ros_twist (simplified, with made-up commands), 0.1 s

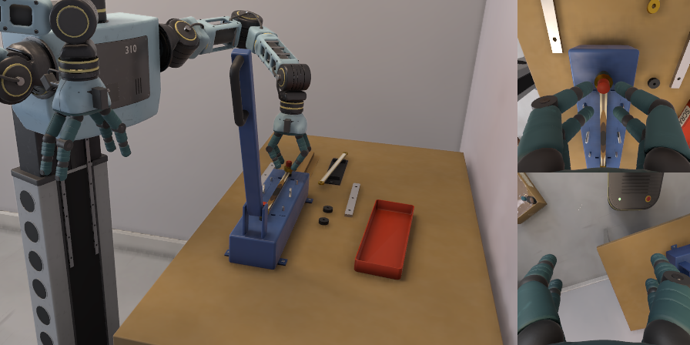R 329 -261 305, 0 0 -100, 0 100 0, 112, tips 19 -66 131, 19 66 131, -19 66 131, -19 -66 131. L 347 350 113, 2 -6 -100, 94 33 0, 25, tips 19 21 131, 19 -21 131, -19 -21 131, -19 21 131. Base. Camera 1034 -813 640, -51 77 -38, 82 57 3

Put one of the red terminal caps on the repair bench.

right_twist: {linear: {x: 0.000, y: 0.000, z: 0.000}, angular: {x: 0.00, y: 0.00, z: 0.00}}
right_gripper: {position: 0.112}
right_thumb: {thumb_x: 0.000, thumb_y: 0.000, thumb_z: 0.000}
right_index: {index_x: 0.000, index_y: 0.000, index_z: 0.000}
right_middle: {middle_x: 0.000, middle_y: 0.000, middle_z: 0.000}
right_ring: {ring_x: 0.000, ring_y: 0.000, ring_z: 0.000}
left_twist: {linear: {x: 0.001, y: -0.001, z: -0.003}, angular: {x: 0.00, y: 0.00, z: 0.00}}
left_gripper: {position: 0.025}
left_thumb: {thumb_x: 0.000, thumb_y: 0.000, thumb_z: 0.000}
left_index: {index_x: 0.000, index_y: 0.000, index_z: 0.000}
left_middle: {middle_x: 0.000, middle_y: 0.000, middle_z: 0.000}
left_ring: {ring_x: 0.000, ring_y: 0.000, ring_z: 0.000}
cmd_vel: {linear: {x: 0.000, y: 0.000}, angular: {z: 0.00}}
